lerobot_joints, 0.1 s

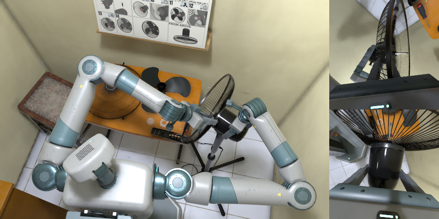R joints 98 95 -79 128 -76 95 -20, 382 -476 983, 11 14 -98, 83 -56 1, 108. L joints 111 -13 -89 107 -110 53 88, 378 -374 1060, 21 -67 -71, 77 56 -31, 25. Torso joints 626. Base. Camera -163 -246 2259, 43 6 -90, 8 -100 -3
{"right_j1.pos": 97.6, "right_j2.pos": 94.7, "right_j3.pos": -79.0, "right_j4.pos": 128.4, "right_j5.pos": -75.9, "right_j6.pos": 94.7, "right_j7.pos": -20.2, "right_grip.pos": 84, "left_j1.pos": 110.5, "left_j2.pos": -12.9, "left_j3.pos": -88.6, "left_j4.pos": 106.7, "left_j5.pos": -110.5, "left_j6.pos": 53.4, "left_j7.pos": 87.6, "left_grip.pos": 19, "t1.pos": 626.5, "forward.pos": 0.0, "left.pos": 0.0, "turn_left.pos": 0.0}

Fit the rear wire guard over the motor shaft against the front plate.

{"right_j1.pos": 97.5, "right_j2.pos": 95.1, "right_j3.pos": -79.1, "right_j4.pos": 128.3, "right_j5.pos": -75.7, "right_j6.pos": 93.9, "right_j7.pos": -20.5, "right_grip.pos": 76, "left_j1.pos": 110.5, "left_j2.pos": -13.1, "left_j3.pos": -88.6, "left_j4.pos": 107.1, "left_j5.pos": -111.4, "left_j6.pos": 53.5, "left_j7.pos": 88.4, "left_grip.pos": 0, "t1.pos": 626.5, "forward.pos": -0.1, "left.pos": -0.1, "turn_left.pos": 0.0}
